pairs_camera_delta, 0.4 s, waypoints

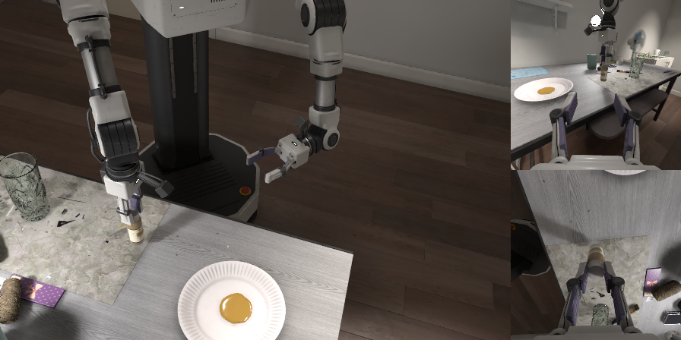R -268 91 1029, -6 70 71, -35 65 -67, 26. L 12 -5 1167, -78 40 -47, -62 -59 52, 62. Camera 939, 7 -70 -71

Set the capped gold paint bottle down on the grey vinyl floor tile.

R: position x=-8 y=+18 z=+14 rotation rx=-0.3 ry=-0.3 rz=+0.3 grip=-26 | L: position x=+1 y=+0 z=+0 rotation rx=+0.0 ry=+0.0 rz=+0.1
